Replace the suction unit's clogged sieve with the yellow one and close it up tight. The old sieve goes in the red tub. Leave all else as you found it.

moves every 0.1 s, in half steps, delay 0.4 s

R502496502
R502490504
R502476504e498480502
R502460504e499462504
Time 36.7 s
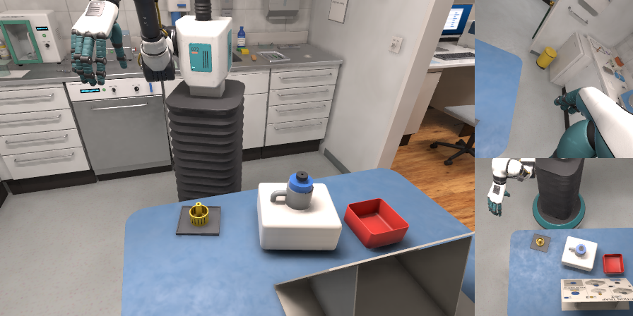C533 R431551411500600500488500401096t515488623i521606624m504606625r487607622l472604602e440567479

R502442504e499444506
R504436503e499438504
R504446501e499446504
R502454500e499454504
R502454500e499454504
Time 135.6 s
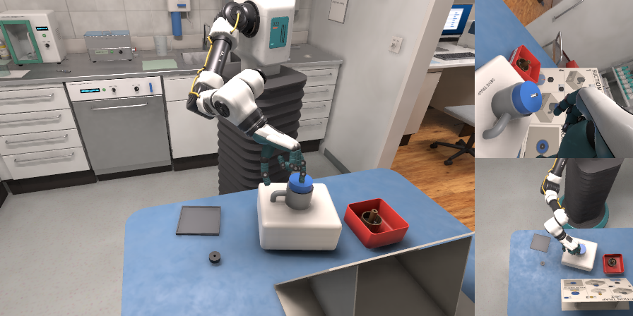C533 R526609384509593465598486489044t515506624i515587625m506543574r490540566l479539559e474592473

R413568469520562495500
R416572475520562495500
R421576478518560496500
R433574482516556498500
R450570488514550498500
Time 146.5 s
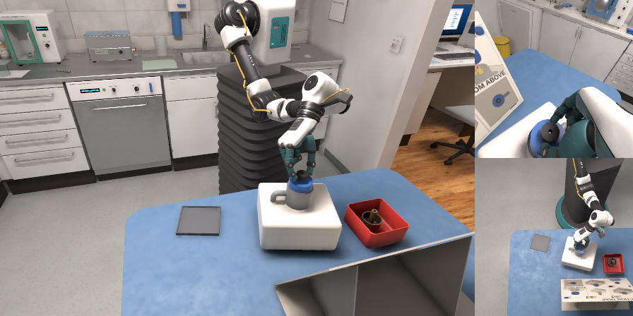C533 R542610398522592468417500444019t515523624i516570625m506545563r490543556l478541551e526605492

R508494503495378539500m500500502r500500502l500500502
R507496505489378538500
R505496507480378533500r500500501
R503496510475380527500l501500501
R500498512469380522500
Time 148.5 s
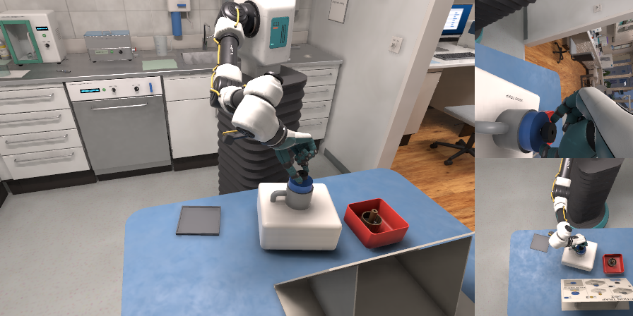C533 R542609398548583473548500588021t515522624i516572625m506543574r490541566l479539560e494583463

Rt501501500i500499500
Rt501506499i501494499m500500499r500500499l500500499
Rt500503500i500495500m500500501r500500501l500499500
Ri499496500
Rt500501500i499500500m500500501r500500501
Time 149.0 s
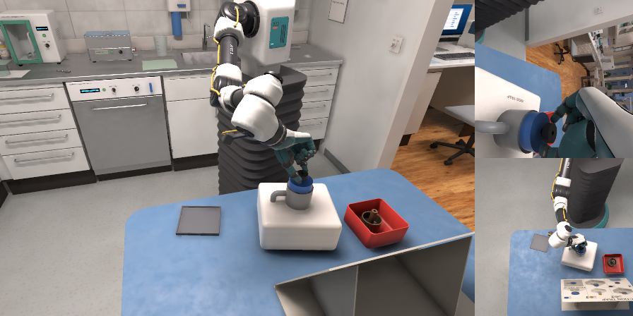C533 R542609398548584473549500587017t515524624i515570625m506543574r490541566l479539560e494583463

Rt501506499i501494498m500500498r500500498l500501498
Rt501511497i502489497m500500497r500500497l501500497
R501496504500504500500t501512497i502488497m500500497r500500497l501500497
R501496506500528500500t501513497i501487497m500500497r500500497l501500497
R503496508500556500500m500500497r500500497
R505496509500574500500m500500497r500500497l500500498
R507496509506586503500i502486496m500500497r500500497l500500498
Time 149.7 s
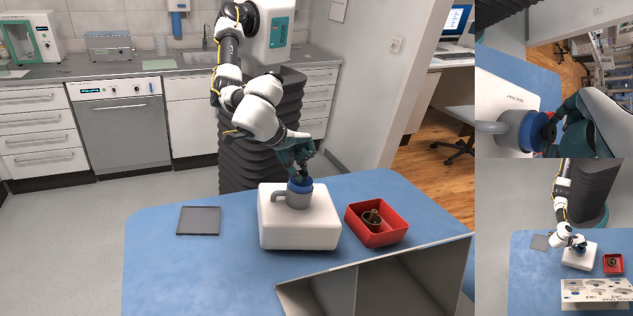C533 R542609398548584473549500587013t515527624i516566625m506543572r490541564l479539557e494583463

R511496507515598508500
R514494502525608509500m500500497r500501497l500501498
R514494498531616506500
R510494497536622499500i502487496m500500497
R507494495537624493500m500501498r499501498l500501499
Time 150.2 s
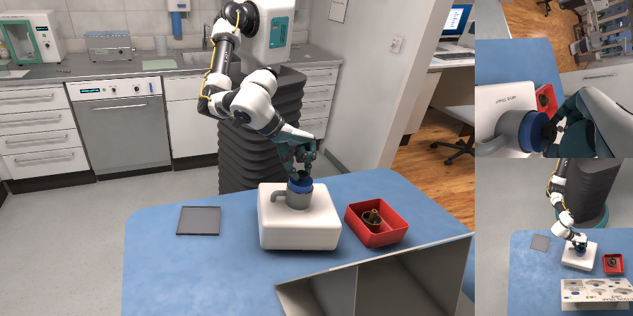C533 R542609398521587455590500543012t514528624i515566625m507543567r490540559l479539554e484597474

R503494494536624485500
R501494494532622480500
R498496496525620475500
R496496499520622469500
R494496501513622464500
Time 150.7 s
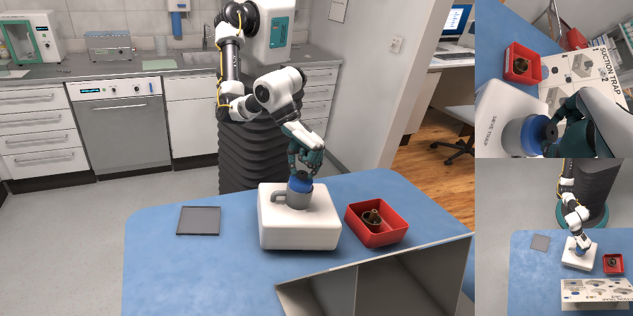C533 R543609397489598481585499447013t515527624i515566625m507544564r490542556l478541552e501603480

R495496505507622463500
R495498507497624462500
R495498511491622465500
R498498512484622468500
R500500514476622471500
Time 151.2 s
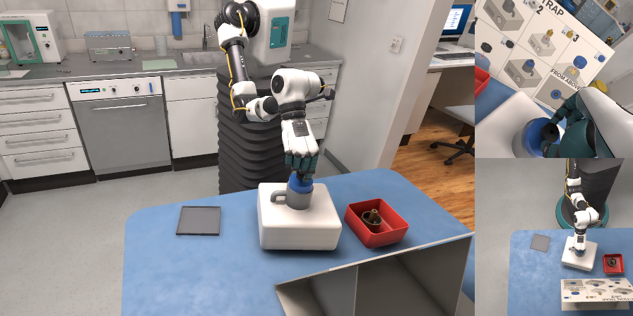C533 R542609397507600500509499400013t515527624i515565625m507544564r490542556l478541551e510604483

R504500514471620478500
R506500513468614484500
R509500511472606489500
R511500507481596496500
R510498503490586499500
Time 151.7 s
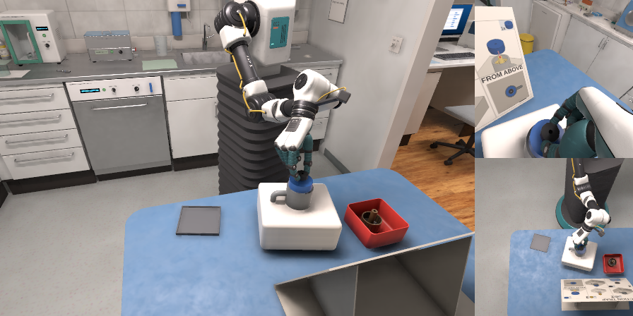C533 R542609398523592469420500440013t515527624i515565625m507544564r490542556l478541551e523606491

R508496503496568501500
R504496503498538500500
R501496504500514498500
hold
hold
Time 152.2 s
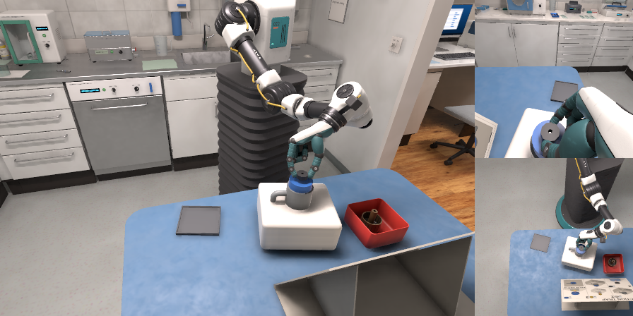C533 R543610398490584447402500519013t514527624i515566625m507544564r490542556l478541551e537595487

R501496504500496500500t502510498i502491498m500501499r500501500l500501500
R501496504500490500500t501504499i501496499
R498498502502464500500t500499500i500501500m500499500r500499500l500499500
R494496503504438499500t499497500i499503500m500499501r500499500l500499500
R492496503506418501500t499496500i499503500
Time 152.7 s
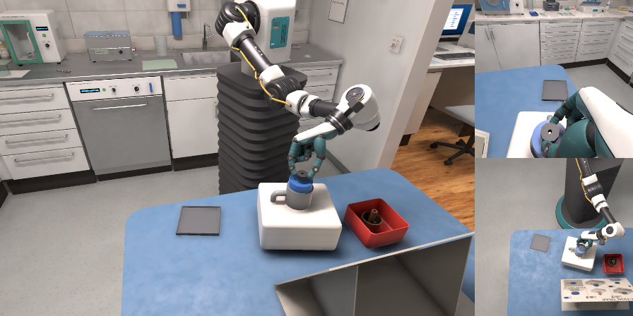C533 R543610398485584448404500529013t514527624i515566625m507545563r490542556l478541551e539589484

R492494499515406504500i500502500
R491494495525396509500t500497500m500500503r500499502l501499502
R495492493530388516500i501501500m500500506r500499506l501499505
R499494492529384524500t501499500i500502500m500499507l501499505
R503494494524378531500m500500506
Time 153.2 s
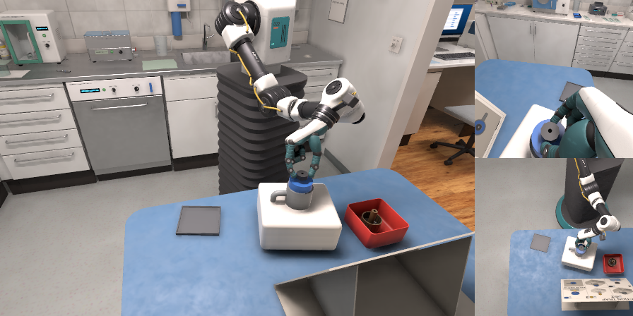C533 R542610398511587452402500478018t514524624i515570625m507544564r490541556l478541551e532602492

R503494496519378534500m500500505r500500502l500500502
R506494497511378537500m500500502r500500502l500500502
R508494499505380538500m500500502r500500502
R508496503497382539500r500500502l501500502
R507496507489380538500r500500502
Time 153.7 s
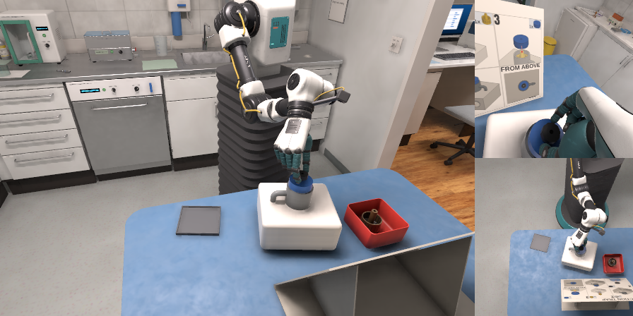C533 R542610397519598492464500407020t515522624i515572625m507543572r490540563l478539557e517606487

R505498509480380533500
R503498510476378529500
R499498510471378522500
R498500512466378517500
R493502511463380509500
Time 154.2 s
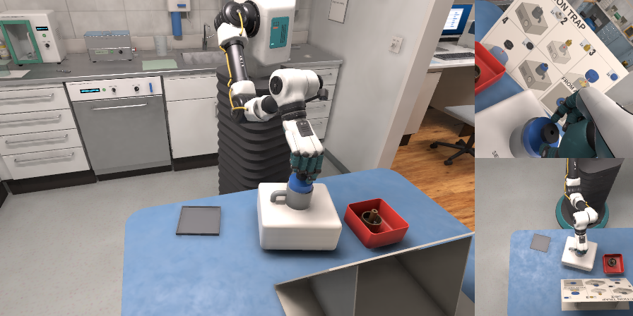C533 R543609397491599493560500420020t515522624i515572625m507543574r490540566l479539559e507603481

R491502509462380501500
R489500507467384494500
R488500504474388489500
R490498499485398490500
R492498497493412495500
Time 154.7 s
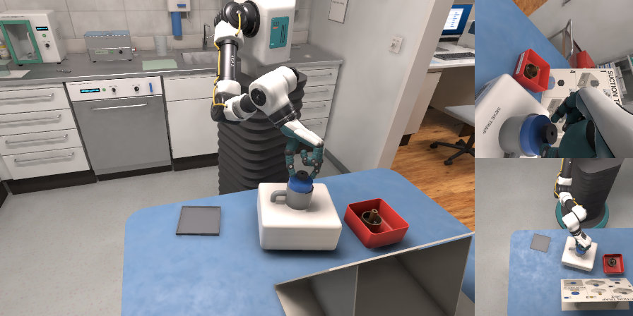C533 R543609398500592460600500499020t515522624i515572625m507543574r490540566l479539559e493602478

R495498495500422498500
R500496498502440500500
R500494502502468500500
R499496506500488502500
hold
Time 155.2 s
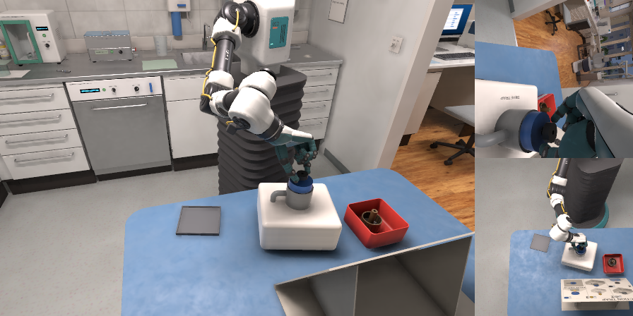C533 R542610397543584466561500579020t515522624i515572625m507543574r490540566l479539559e490587466

hold
hold
hold
Rt500509500i500490500
Rt500503500i500497500
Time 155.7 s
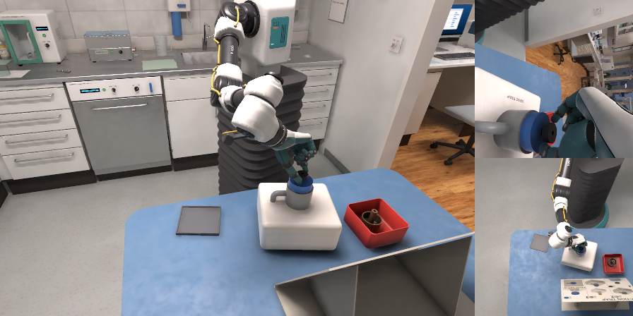C533 R542610398548584474548500588020t515522624i515572625m507543574r490540566l479539559e494582463

Rt500502500i500498500
Rt500502499i500497499
Rt501508498i501491498m500500498r500500498l500500499
Rt501513497i502486497m500500497r500500497l500500497
R501496504498516500500t501514497m500500497
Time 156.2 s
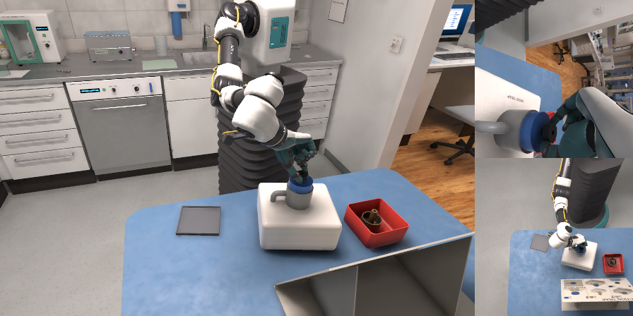C533 R542610398548584474549500587014t515526624i515567625m507543574r490540565l479539559e495582463

R503496506498544500500t501513497i502487497m500500497r500500497l501500497
R503496510500566500500t501513497m500500497r500500497
R505496509502578502500m500500497l501501498
R509496507511592505500m500500497r500500497l500500498
R513494504519606508500
R514494500529614506500i502487496m500500497r500501497l500500498
R512494496535618504500
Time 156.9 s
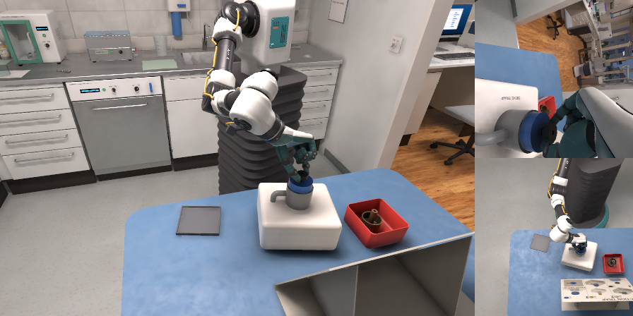C533 R542610398534585459577500564012t514527624i515566625m507544569r490540561l479540555e485593470

R509494495538622497500m500500497r500501498l500501498
R505494493537624491500
R501494494532624484500
R499494496529622476500t504513497m500501499r500501499l500501499
R496496499522622471500
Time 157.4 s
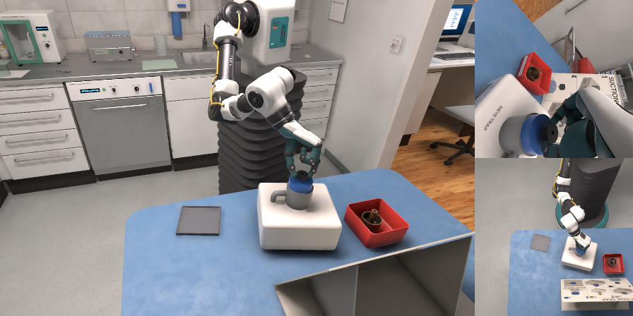C533 R543610398493595470597499476012t514527624i516565625m507544565r490541557l479540552e496602479

R494496499518624465500
R494496503510622464500r499501499
R495498505501624464500
R495498509493622465500
R497498510485622466500
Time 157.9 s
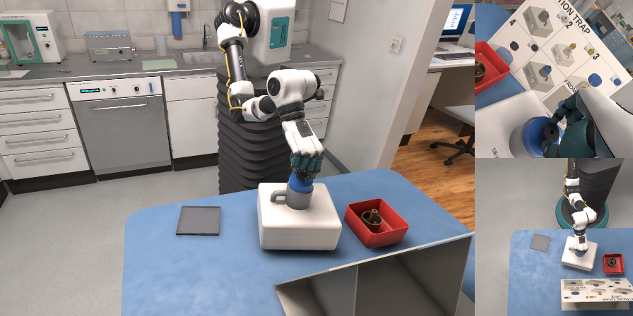C533 R543610397498600499539500408013t514527624i516565625m507545563r490542556l478541551e508604481

R500500512478622469500
R502500514472620473500
R506500513469616480500
R507500511468612486500
R509500509477602493500
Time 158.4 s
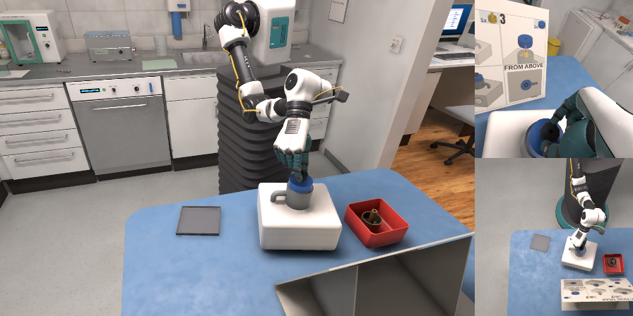C533 R542610397524595478433500425012t515527624i516565625m507545563r490542556l478542551e522606490

R511498505488592498500
R510498503494580501500
R506496503498554500500
hold
hold
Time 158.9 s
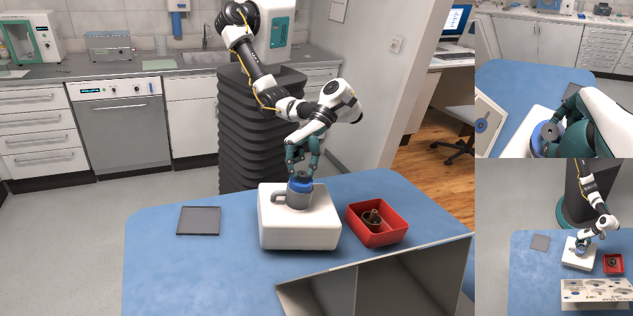C533 R542610398497585447400501506012t515528624i516565625m507545563r490542556l478542551e536597489

R501496504500500500500
hold
hold
R501496504498496500500t502507498i500493498
R498496502500488500500t500501500i500499500
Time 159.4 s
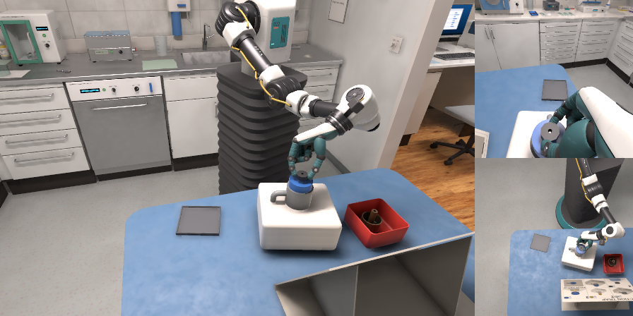C533 R543610398484584448404500529012t515528624i516565625m507545563r490542556l478542551e539589484

R496496502502462500500t500498500i500502500
R494496503504436499500t500496500i501504500
R492496503508416501500
R492494499517404504500
R491494495525396509500t500498500m500500501r500500501l500500501
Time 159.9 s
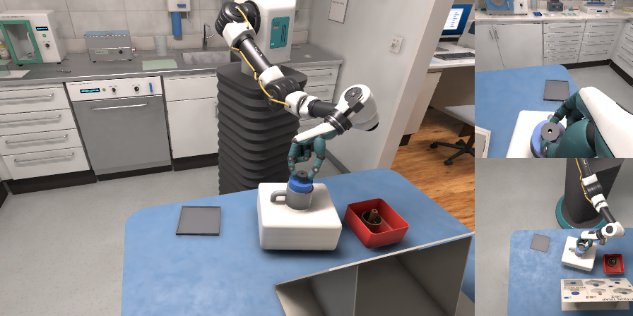C533 R543610398490585448402500520014t515527624i515567625m507545563r490542556l478542551e538592486

R495494493530388516500i499500500m500499505r500500503l500499504
R499494492529382524500i499501500m500498507r501497505l501497504
R503492494524378531500m500499507r500498506l501499504
R505494495517380534500m499500506r500499503
R506494499511380537500r500500502l500500502
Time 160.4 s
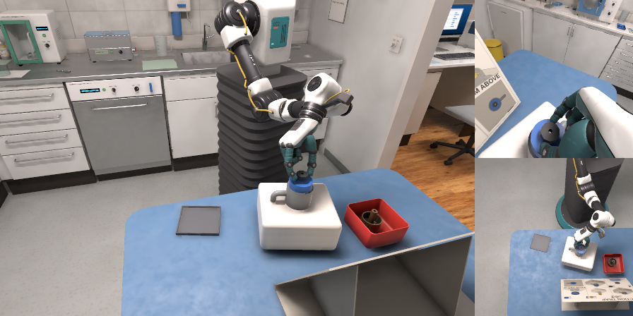C533 R542610398522592468418500443019t515523624i516570625m507544565r490542557l478541552e525605492

R508496501503380538500r500500502l500500502
R506496503495380539500i500501500m500500501r500499503
R507496505489378538500r500500502l500500502
R505496507480380533500r500500502
R503498510475380527500
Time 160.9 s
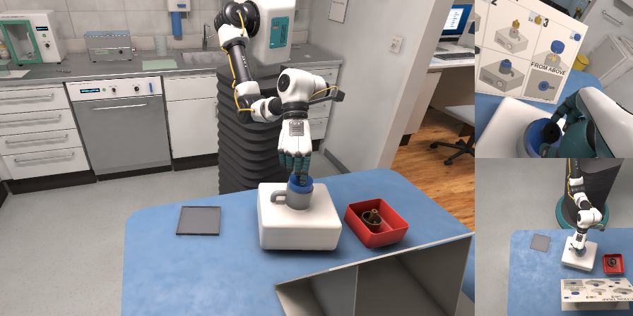C533 R543610397508600500505500400020t515522624i515571625m506543573r490540563l478539557e513605484

R500500512471382522500l501500501
R498500512466380517500
R493500511463380509500m500501501
R491500509464380501500
R489502506469384494500
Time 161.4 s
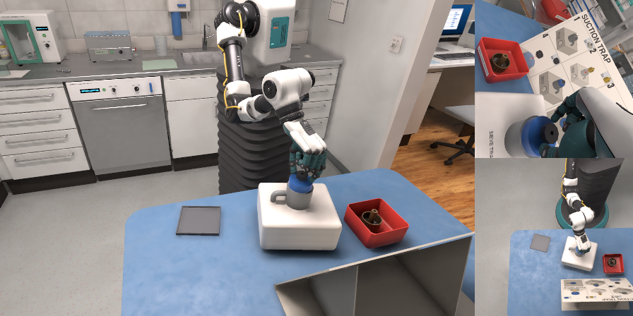C533 R543610397488597478588500452020t515522624i515572625m506543574r490540565l478539559e501603480

R488500502474390489500
R490500499485400490500
R492498497493412495500
R496498497500420498500
R500496500502442500500
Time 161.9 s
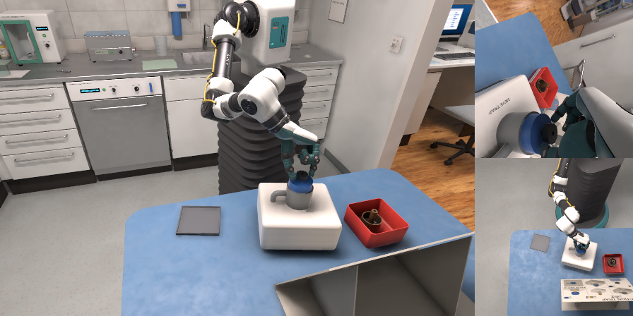C533 R542610398523586454589501547021t515522624i515573625m506544574r490540566l479539559e484596474

R501494504502470500500
hold
R497496504
hold
Rt500504500i500493500
